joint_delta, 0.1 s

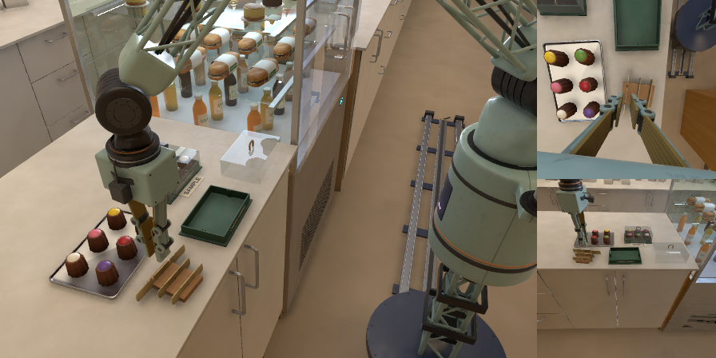R joints -37 49 90 0 41 -45, 713 521 96, 0 0 -100, -99 13 0, 18. Torso joints 269. Base. Camera 282 1015 748, 27 -74 -61, -94 -35 1

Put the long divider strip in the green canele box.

R501515503501481496500 B500500500
